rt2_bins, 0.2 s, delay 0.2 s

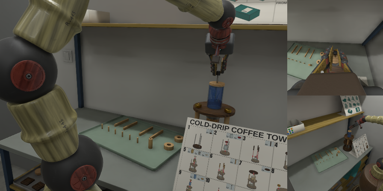R 573 -354 1252, 71 -14 -69, -18 -98 2, 15. Base. Camera -361 -225 1397, 94 17 -28, 19 -98 2

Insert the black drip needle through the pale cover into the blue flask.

0 128 128 122 128 128 128 240 128 128 128
